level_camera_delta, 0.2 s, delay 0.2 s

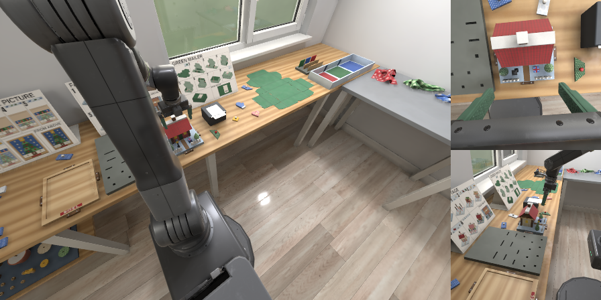R -217 505 548, -8 99 12, 84 0 55, 110. Base. Camera 706, 0 80 60, 100 0 0

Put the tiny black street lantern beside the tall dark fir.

done
